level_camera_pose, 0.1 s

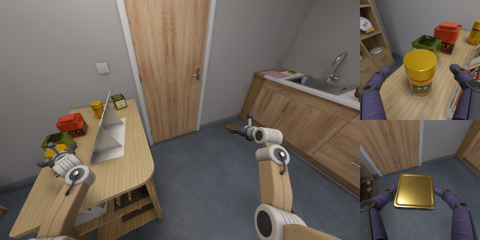R 327 463 508, -1 58 82, 100 0 1, 65, tips 0 -50 146, 0 32 146. L -601 494 365, -80 34 50, 53 1 85, 114, tips 0 66 146, 0 -65 147. Base. Head 0 38. Camera 1496, 0 62 79, 100 0 0
R582616377499558582600500501065t500500500i500500500 L350623341420534550553501585114t500500500i500500500 B500500500 E500500

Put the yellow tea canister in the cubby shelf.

R582616377499558582600501501050t500532495i500458481 L345631345419534547550501587114
